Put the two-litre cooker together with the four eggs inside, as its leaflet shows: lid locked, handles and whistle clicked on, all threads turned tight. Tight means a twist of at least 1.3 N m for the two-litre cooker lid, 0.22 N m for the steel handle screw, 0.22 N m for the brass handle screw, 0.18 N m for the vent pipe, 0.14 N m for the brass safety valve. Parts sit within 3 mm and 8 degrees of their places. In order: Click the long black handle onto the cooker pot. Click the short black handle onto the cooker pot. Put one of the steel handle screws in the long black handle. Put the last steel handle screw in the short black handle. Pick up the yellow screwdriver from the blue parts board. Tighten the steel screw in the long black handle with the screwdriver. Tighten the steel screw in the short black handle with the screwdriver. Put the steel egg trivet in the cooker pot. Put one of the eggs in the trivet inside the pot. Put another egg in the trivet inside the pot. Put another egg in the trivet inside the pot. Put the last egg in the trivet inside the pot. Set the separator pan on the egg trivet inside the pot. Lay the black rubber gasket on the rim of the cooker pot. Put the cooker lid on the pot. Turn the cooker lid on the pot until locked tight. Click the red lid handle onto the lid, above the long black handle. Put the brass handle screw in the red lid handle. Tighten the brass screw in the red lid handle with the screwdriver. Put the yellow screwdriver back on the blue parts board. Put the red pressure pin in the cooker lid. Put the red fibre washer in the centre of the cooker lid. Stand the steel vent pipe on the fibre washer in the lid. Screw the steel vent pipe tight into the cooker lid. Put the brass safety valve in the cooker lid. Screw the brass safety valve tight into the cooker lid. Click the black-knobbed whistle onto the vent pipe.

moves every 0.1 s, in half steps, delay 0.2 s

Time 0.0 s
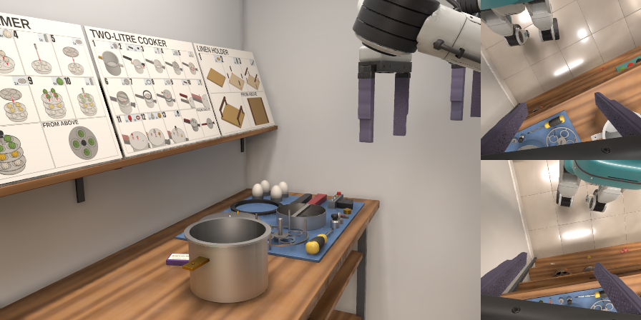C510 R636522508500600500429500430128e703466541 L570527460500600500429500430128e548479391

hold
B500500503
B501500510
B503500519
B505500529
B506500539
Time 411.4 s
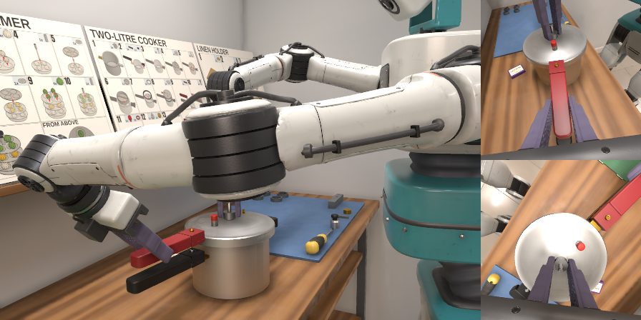C510 R491567466500600500401500511024e534485526 L462571426541571557581500442030e497514346

hold
R500500500500500500500
hold
hold
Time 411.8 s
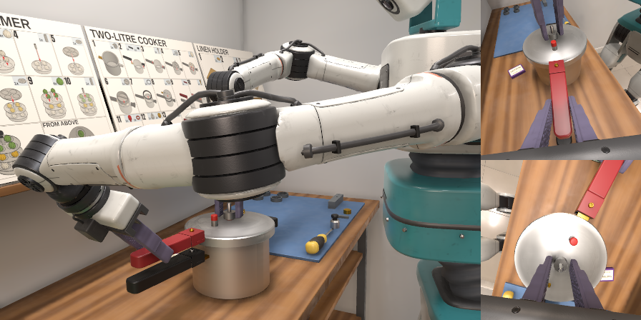C510 R491567466500600500405500531033e534484525 L462571426541571557581500442030e497514346

hold
R500500500500450500500
R500500500500400500500e499512504
R500500502500384500500
R500500500500382500500
R502500500500382500500e496514501
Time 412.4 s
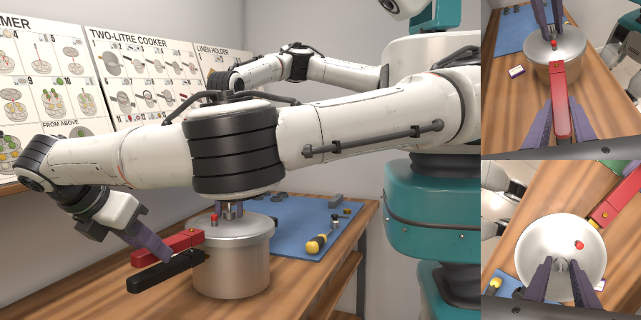C510 R491567466500600500400500495033e534485526 L462571426541571557581500442030e497514346

R500500500500382500500
R500500500500382500500
R500500502500382500500e498512502
R500500500500382500500
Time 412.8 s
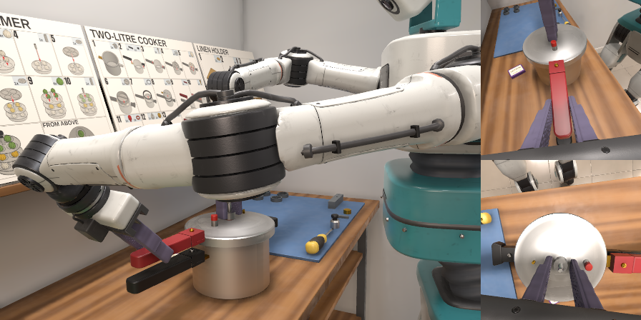C510 R491567466500600500441500420033e534489527 L462571426541571557581500442030e497514346

R500500500502382500500
R500500500500382500500e498508500
R500500500500382500500
R500500502500382500500
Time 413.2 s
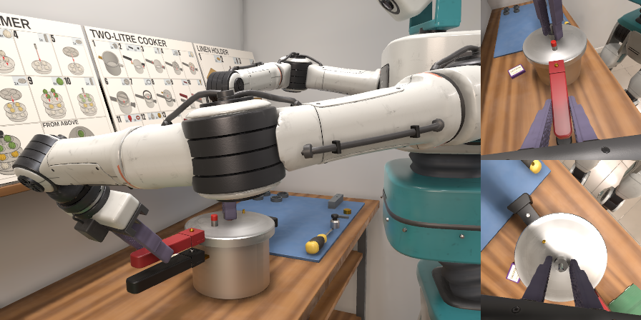C510 R491567466500600500525500403033e533492527 L462571426541571557581500442030e497514346

R500500500500382500500e500508502
R500500500500384500500
R502500500500382502500
R502500500500382500500e500506502
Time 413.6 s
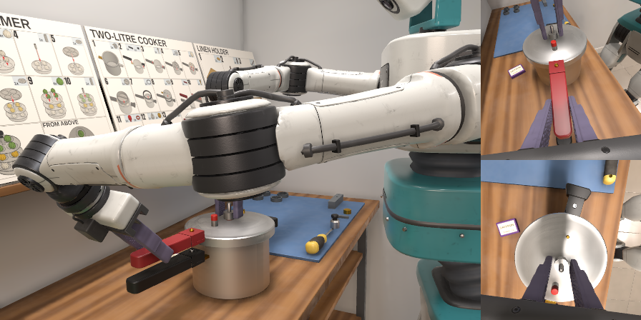C510 R491567466501600500591499459033e533494528 L462571426541571557581500442030e497514346

R500500500500382500500
R500500498500382500500
R500500500500382500500e500506502
R500500500500382500500
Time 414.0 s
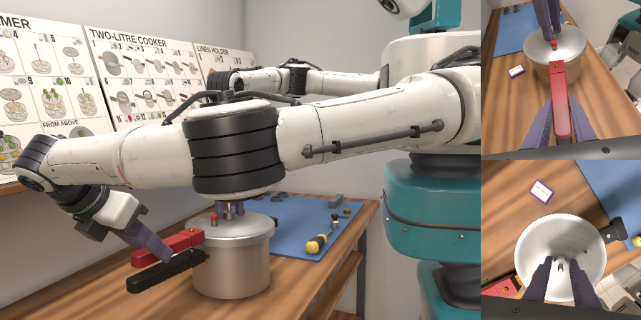C510 R491567466500600500590500545033e533496528 L462571426541571557581500442030e497514346

R500500500500382500500
R500500500500382500500e500508502
R500500500498382500500
R500500500498382500500e500500500
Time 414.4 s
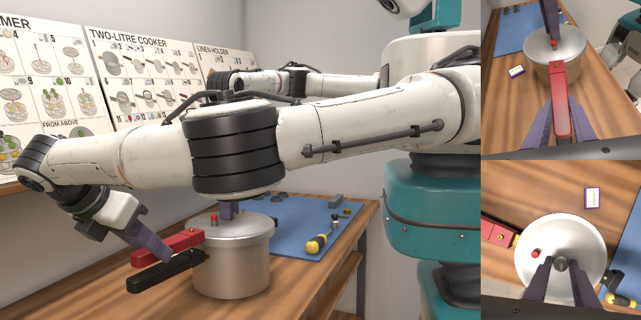C510 R491567466501600500522500598033e533498528 L462571426541571557581500442030e497514346

R500500500500390500466
R500498500500432500500
R502500500500476500500
hold
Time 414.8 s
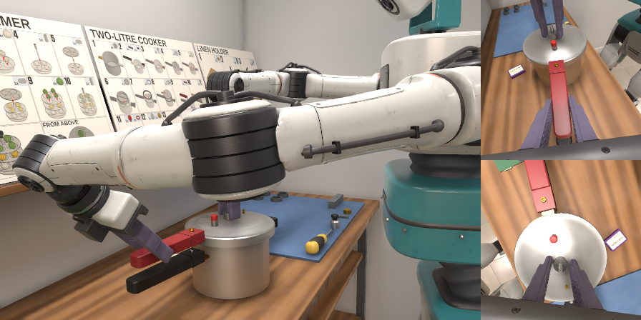C510 R491567466500600500439500580033e533498528 L462571426541571557581500442030e497515346

hold
hold
R500500500500550500500
R500500500500600500500
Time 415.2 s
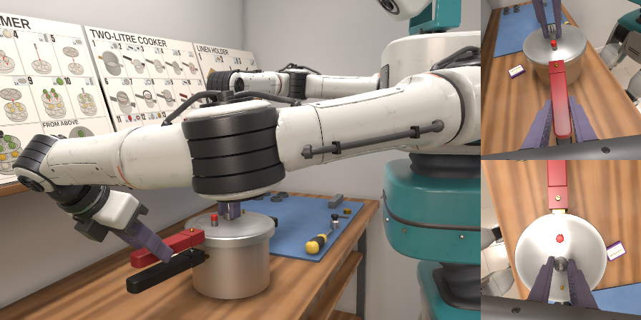C510 R491567466500600500431500573025e533499528 L462571426541571557581500442030e497515346

R500500500500616500500e500490498
R500500500500618500500
R500500500500618500500
R502500500500618500500e500492498
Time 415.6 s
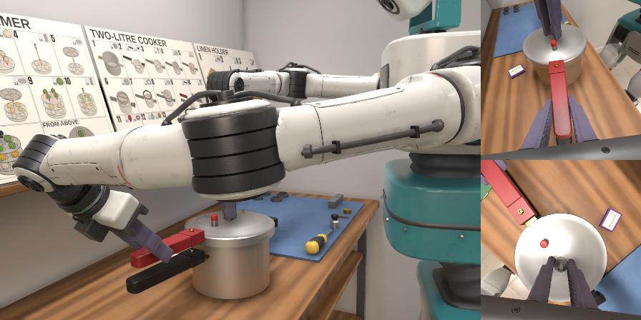C510 R491567466500600500494500600025e533498528 L462571426541571557581500442030e497514346

R502500500500618500500
R500500500500618500500
R500500500500618500500e500492498
R500500500500618500500
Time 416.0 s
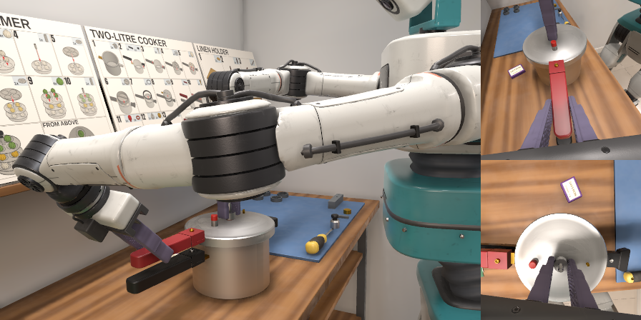C510 R491567466500600500574500567025e533497528 L462571426541571557581500442030e497514346

R500500500500618500500e499488496
R500500500500618500500
R500500500500618500500
R500500500500618500500e499488496
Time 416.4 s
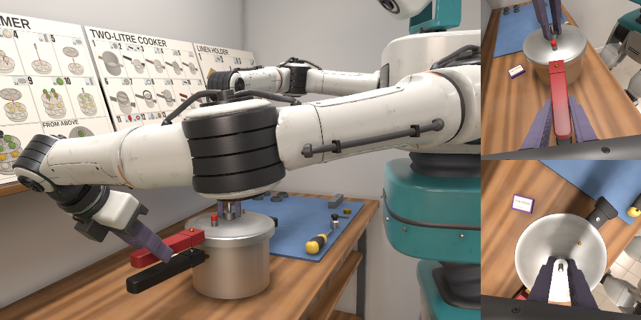C510 R491567466500600500599500485025e533495528 L462571426541571557581500442030e497514346

R500500500500618500500
R500500500500618500500
R500500500500618500500e502488498
R500500500500618500500
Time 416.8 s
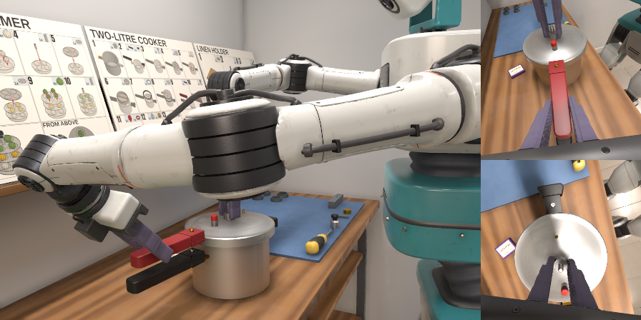C510 R491567466500600500551500414025e533493528 L462571426541571557581500442030e497514346

R498500500500618500500e501484496
R498500500500618500500
R498500500500618500500
R500500500500618500500e501486496
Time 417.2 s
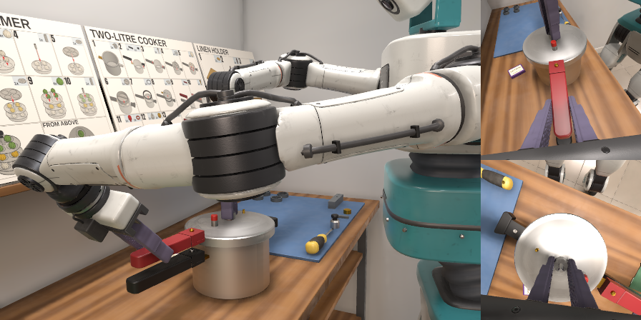C510 R491567466500600500465500406025e534490527 L462571426541571557581500442030e497514346

R500500500500618500500
R500500500500618500500
R500500502500618500500e504482497
R500500502500610500510
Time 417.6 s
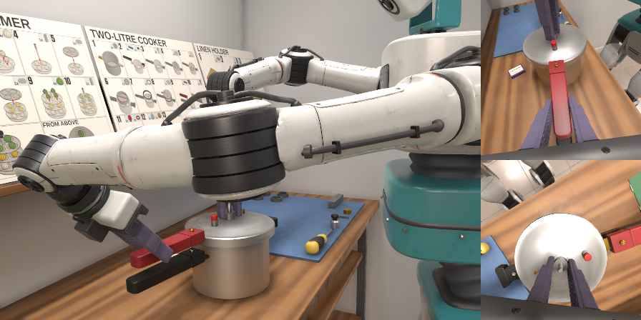C510 R491567466500600500405500468025e534487526 L462571426541571557581500442030e497514346

R500500502500568500508
R500500502500524500500
R500500500500504500500
hold
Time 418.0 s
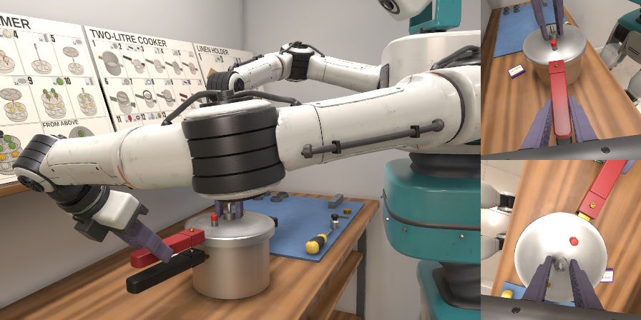C510 R491567466500600500405500531034e534485526 L462571426541571557581500442030e497514346

hold
hold
R500500500500450500500
R500500500500402500500e498510502
R500500500500384500500
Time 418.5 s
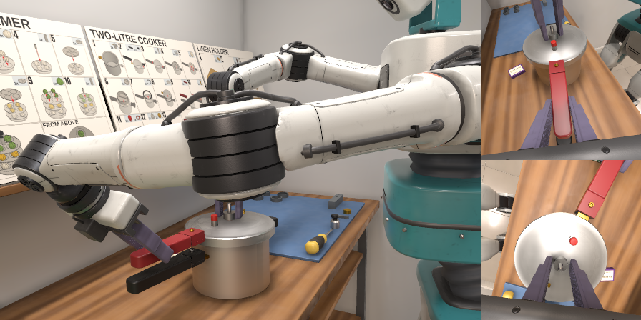C510 R491567466500600500404500527033e534485526 L462571426541571557581500442030e497514346

R500500500500382500500
R500500500500382500500e499514504
R500500500500382500500
R502500502500382500500
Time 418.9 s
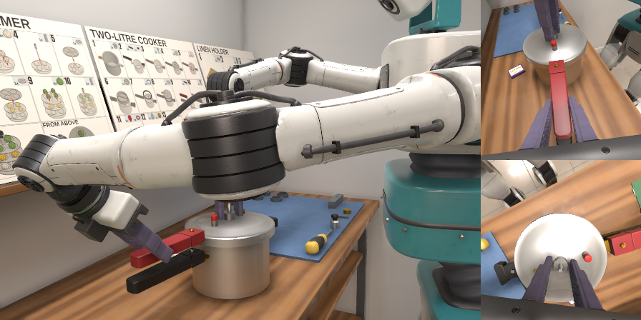C510 R491567466500600500417500444033e534488526 L462571426541571557581500442030e497514346

R500500500500384500500e498512502
R500500500500384500500
R500500500500382500500e498508500
R500500500500382500500
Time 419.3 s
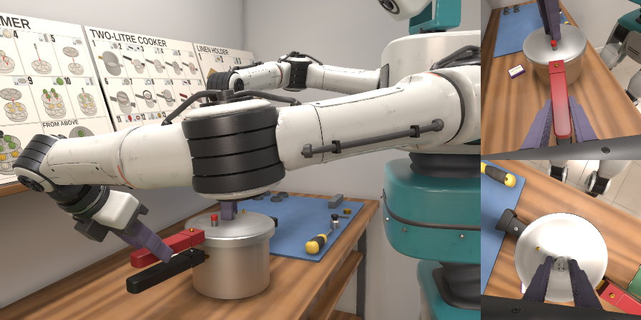C510 R491567466500600500491500400033e534491527 L462571426541571557581500442030e497514346

R500500500500390502467
R500500500500432502500
R502500500500476500500
hold
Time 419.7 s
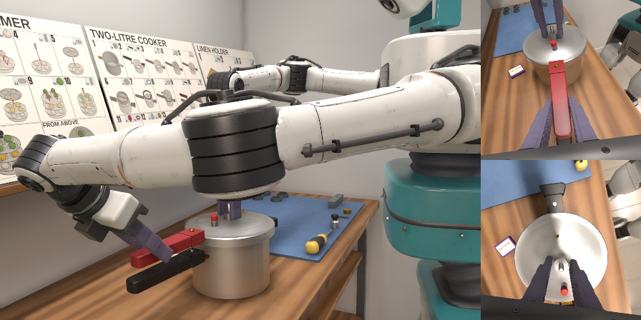C510 R491567466500600500567500426033e533493528 L462571426541571557581500442030e497514346

hold
hold
R500500500502542500500e499488494
R500500500502584500500
R500500500500600500500
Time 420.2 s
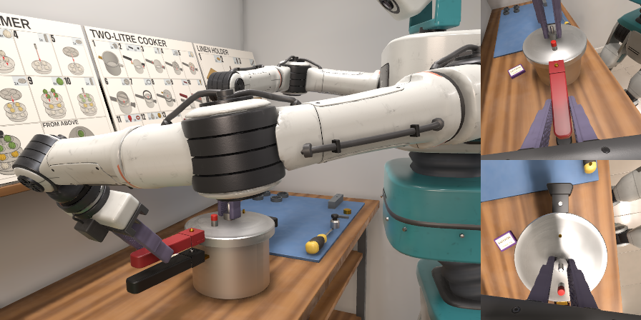C510 R491567466500600500567500426024e533494528 L462571426541571557581500442030e497514346

R500500500500600500500e502490500
R500500500500598500500
R500502500500600500500
R500500500500600500500e502486498
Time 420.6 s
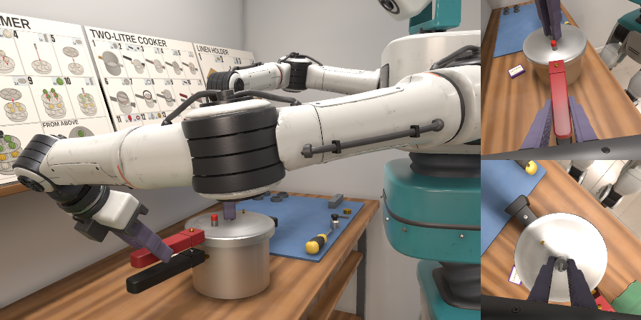C510 R491567466500600500500500400024e534492527 L462571426541571557581500442030e497514346

R500500500500596500500
R500500500500574500500
R500500500500552500500
R500500500500544500500
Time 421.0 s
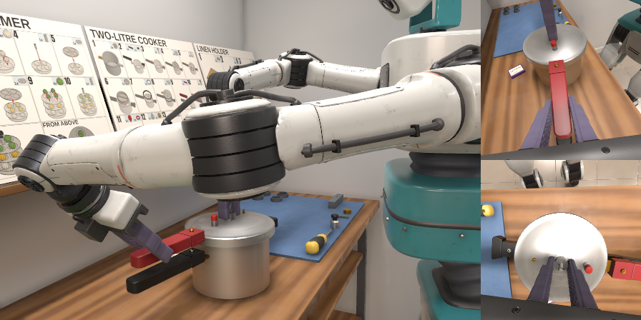C510 R491567466500600500434500425024e534489527 L462571426541571557581500442030e497514346

R500500500500542500500
R500500500500540500500e502490498
R500500500500540500500
R500500500500542500500
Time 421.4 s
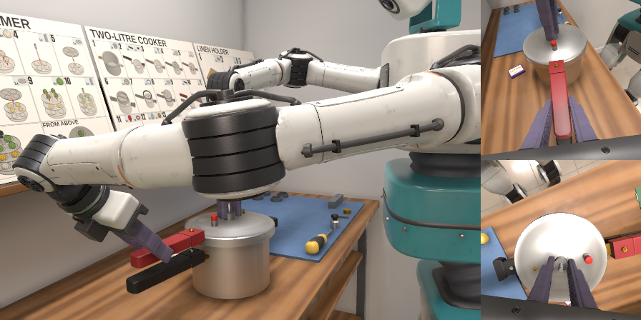C510 R491567466500600500413500450024e534489527 L462571426541571557581500442030e497514346

R500500500500542500500
R500500500500542500500
R500500500500540500500
R500500500500526500500
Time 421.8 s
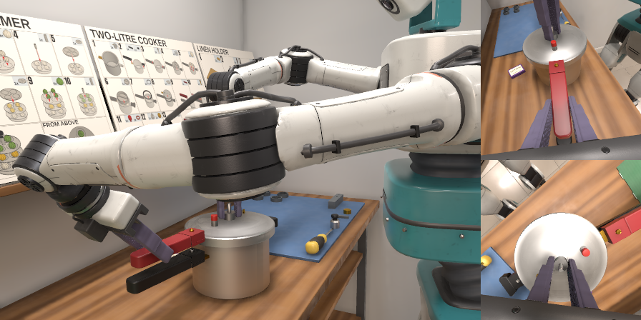C510 R491567466500600500403500477025e534487526 L462571426541571557581500442030e497514346

hold
hold
R500500500500502500510
R500500500500502500508
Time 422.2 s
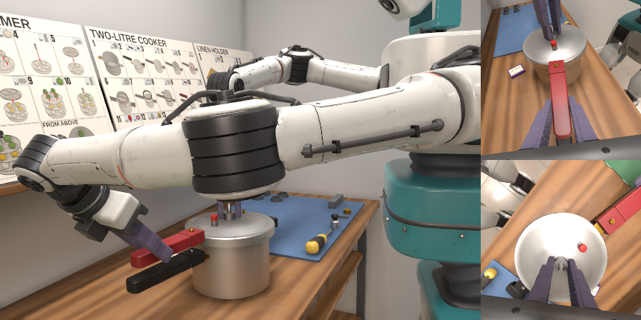C510 R491567466500600500400500492025e534487526 L462571426541571557581500442030e497514346

hold
hold
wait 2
R500490500
R502478500
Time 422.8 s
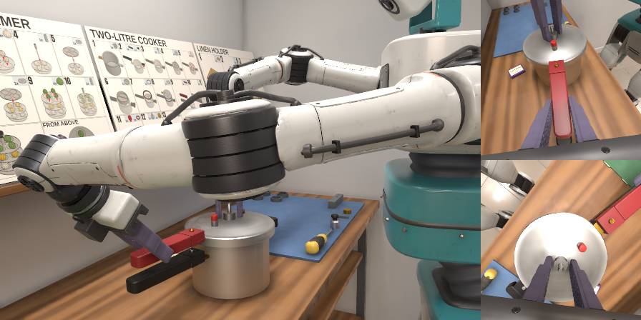C510 R491567466500600500400500493033e534487526 L462571426541571557581500442030e497514346

R505462503500496500500e510472503
R510450513500490500500e516470510
R525450533500478500500
R542462555500464500500
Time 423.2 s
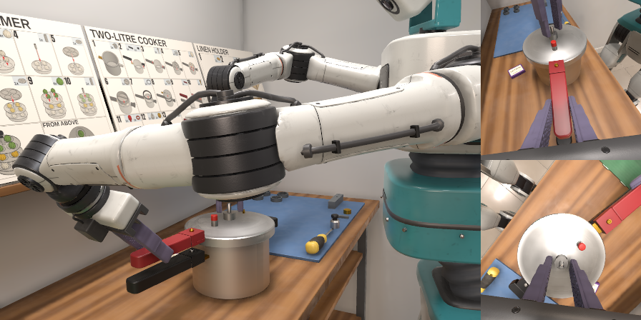C510 R492563466500600500400500492033e535484526 L462571426541571557581500442030e497514346

R561478576500448500500
R573492591500434498509
R578504600502428498500e587518591
R581514602502428500500e596524584
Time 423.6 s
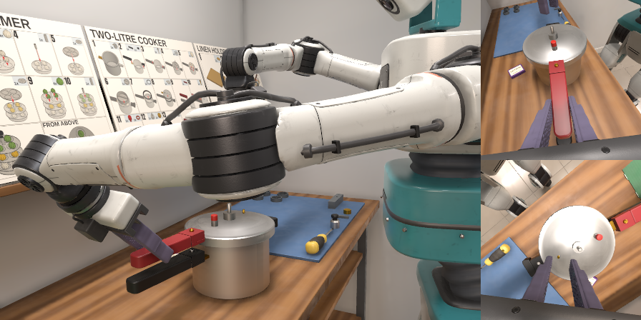C510 R500554477499600499406499466033e544481538 L462571426541571557581500442030e497514346

R581524602502430498500e603532577
R578532600502430498500
R578536600502430498500
R580536600502430498500
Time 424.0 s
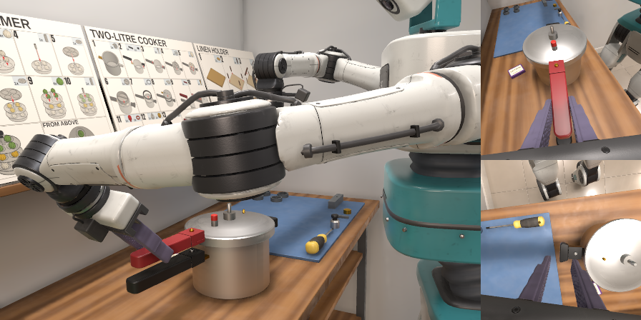C510 R517557499499600500437499423042e566487557 L462571426541571557581500442030e497514346

R580538600502430498500
R578538598502430498500
R578538600502430498500
R578538600502430500500
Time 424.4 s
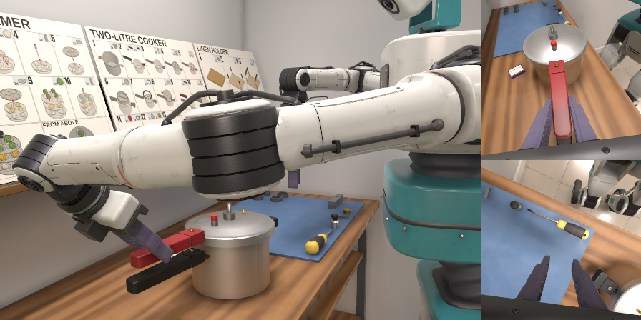C510 R534564520499600499484499401042e594498567 L462571426541571557581500442030e497514346

R580538600502430500500
R580538600502430498500e612538462
R578538600504430497500e599536458
R576538600502430500500e585526456
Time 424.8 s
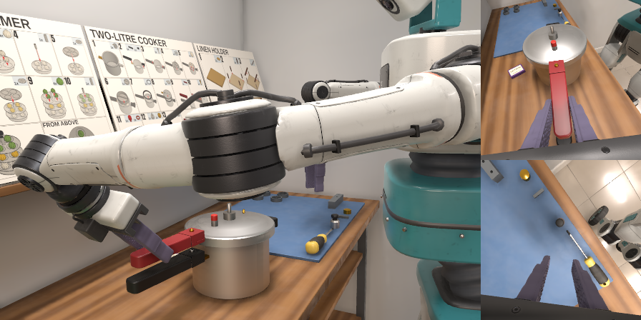C510 R551572542499600499536499407042e624507564 L462571426541571557581500442030e497514346

R579538602502432500500e573516456
R578536600502432500500e559512460
R571532591502436500500e544506468
R564530580504446499500e527502478
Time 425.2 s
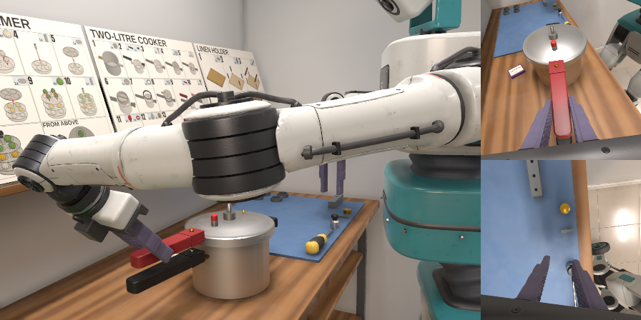C510 R568581563500600499578499438042e643513555 L462571426541571557581500442030e497515346

R544522558504462499500e514498488
R527512535502476500500e509500493
R512506516502488500500
hold
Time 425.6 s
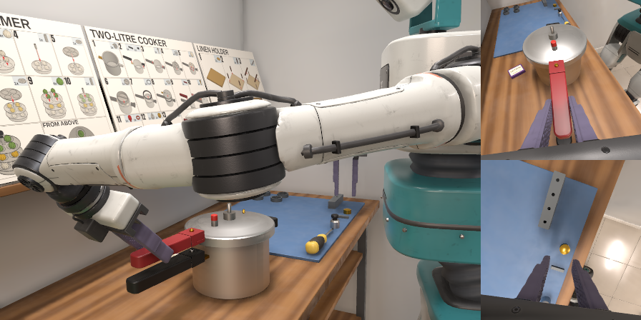C510 R581587580500600499596500473042e650514549 L462571426541571557581500442030e497514346

hold
hold
R500508500
R502516500
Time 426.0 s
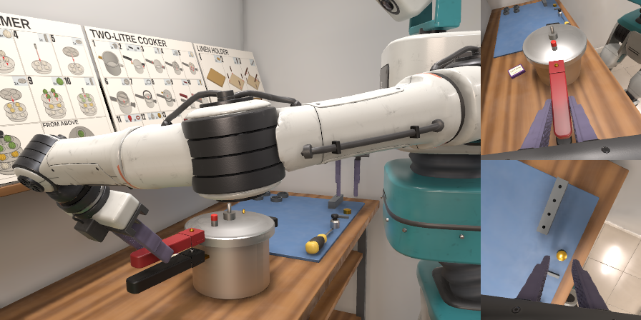C510 R583588582500600500598500478042e650514549 L462571426541571557581500442030e497514346

R502528500
R502538500
R502540500500500498500
R502536500e493504505
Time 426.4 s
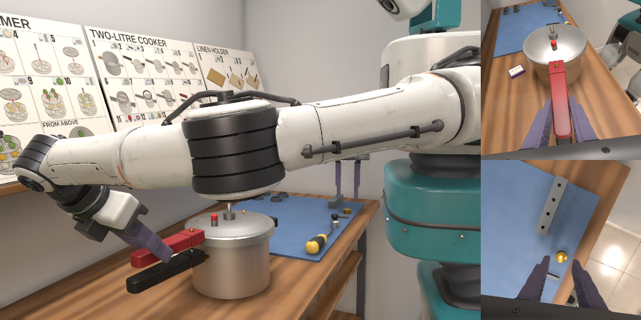C510 R583591582500600500598500478042e650514549 L462571426541571557581500442030e497514346

R500530500
R500522500
R500516500
R500510500
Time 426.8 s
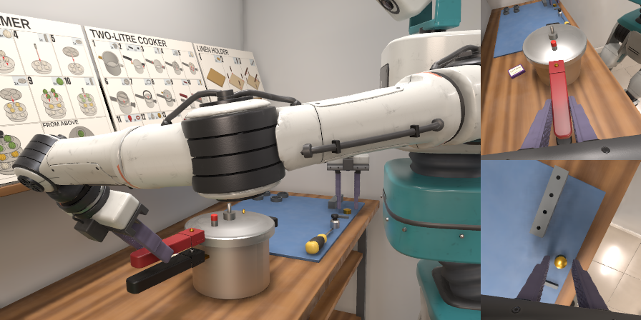C510 R583599582501600500598499478042e649514550 L462571426541571557581500442030e497514346

hold
hold
R500500500500500502460
R500500500500500502460
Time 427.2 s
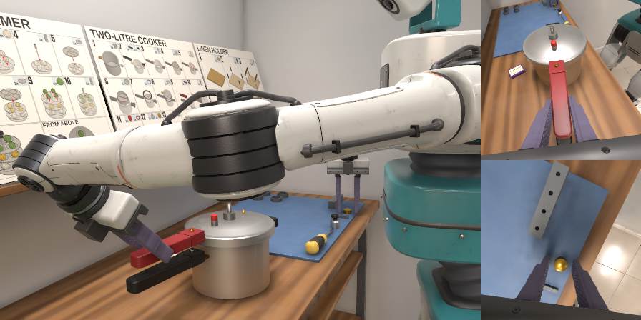C510 R583601582501600500598499478042e648514551 L462571426541571557581500442030e497514346

R500500500500500500460
hold
hold
hold
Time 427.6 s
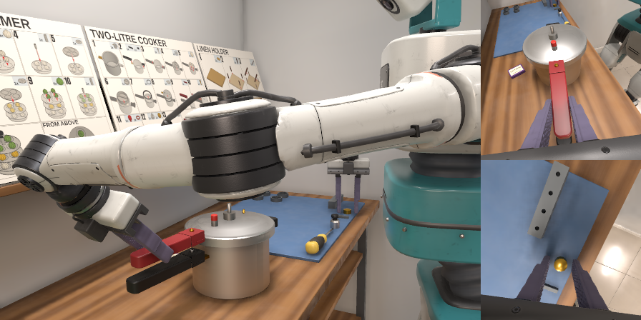C510 R583601582500600500598500478042e649514550 L462571426541571557581500442030e497514346

hold
R500500500500500500469
hold
hold
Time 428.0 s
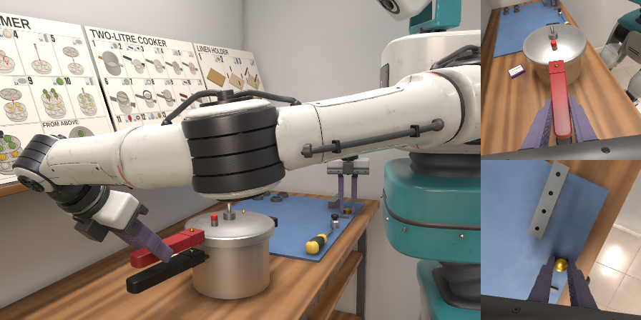C510 R583601582501600500598499478024e649514550 L462571426541571557581500442030e497514346

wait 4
R500490500
R498480498500498500500
R490470487500490500500
R478462473500482500500
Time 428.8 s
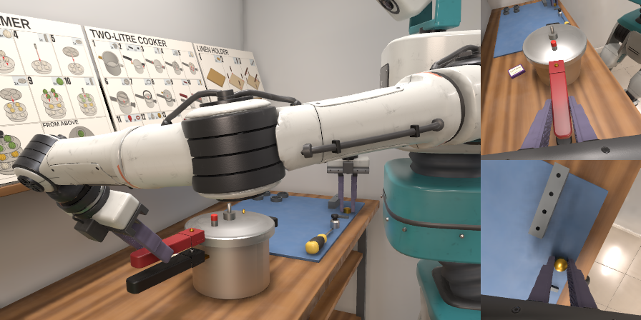C510 R583600582500600500598500478023e649514550 L462571426541571557581500442030e497514346

R463458451500468500500e489500508
R448458430500454500500e480500515
R436458420500446500500e467494525
R431460413498442498500e452490535
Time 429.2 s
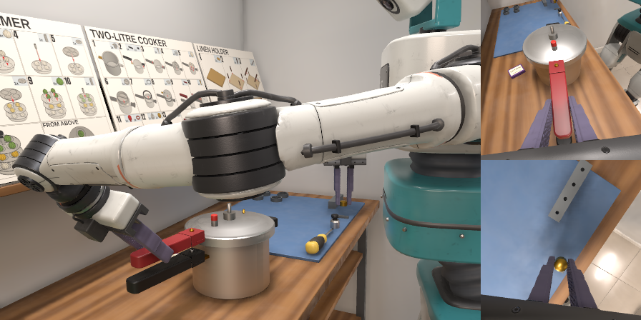C510 R577592574500600501600500497023e648513551 L462571426541571557581500442030e497514346

R429460411498440498500e439486541
R431462411498440500500e431482540
R431460411498440500500e419482540
R429460411498440500500
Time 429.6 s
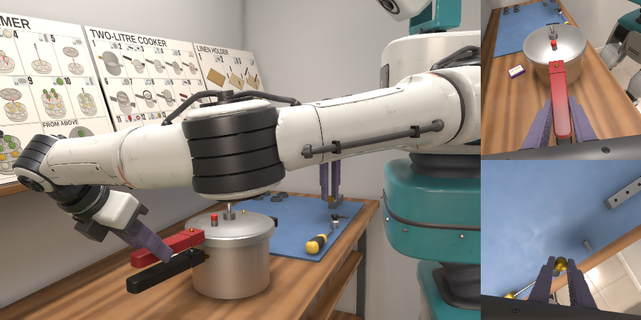C510 R562583555501600501591499540023e638511558 L462571426541571557581500442030e497514346

R429460411498440500500
R429460411496442501500
R429460411496442501500
R429460411498440500500e373458501
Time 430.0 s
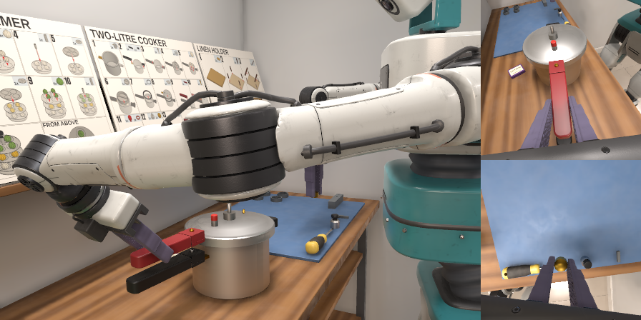C510 R547574535501600501564498577023e617506566 L462571426541571557581500442030e497515346

R429460411498440500500e375450489
R431460411498440500500
R431460411498440502500
R429460409498440502500
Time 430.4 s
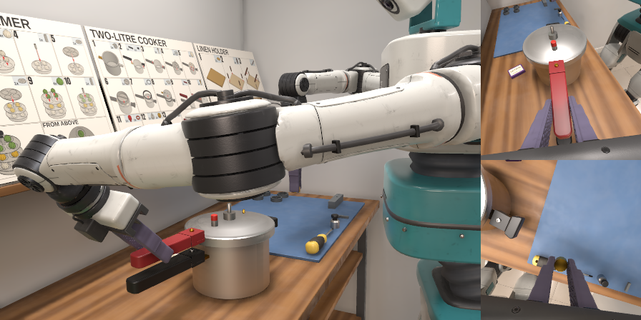C510 R531565516502600501524499597023e589497567 L462571426541571557581500442030e497514346

R429462409498440500500
R429468411498440500500e403472439
R434480416498444502500e415480437
R439496424498448502500e427494441
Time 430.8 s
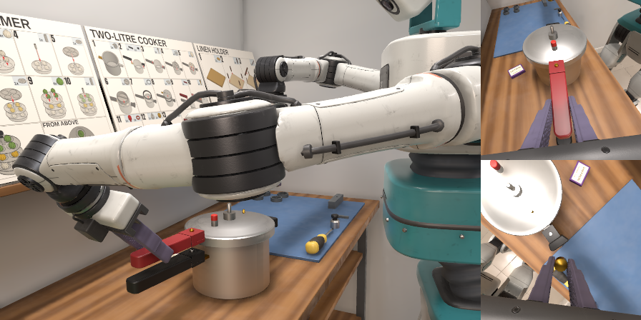C510 R516557496502600501478500598023e563489557 L462571426541571557581500442030e497514346

R453516440498460502500e443510451
R468530460498474502500e461516465
R483534482498486502500e484514488
R495528497
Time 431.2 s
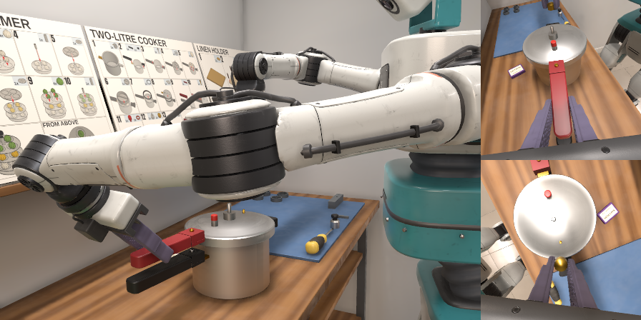C510 R504558480501600501446500584023e547488543 L462571426541571557581500442030e497514346

R500516500
hold
hold
hold
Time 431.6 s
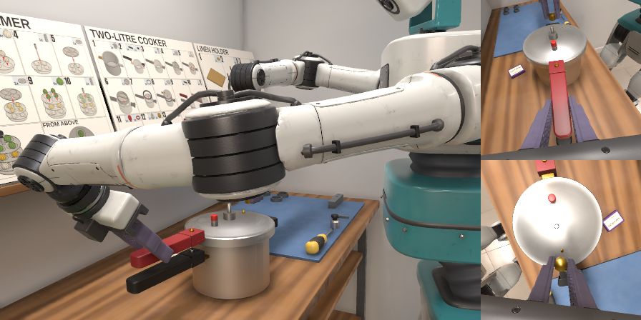C510 R503563479500600500442500582023e544490542 L462571426541571557581500442030e497514346

R495498497
R489500493
R484504488
R482506488
R489508491
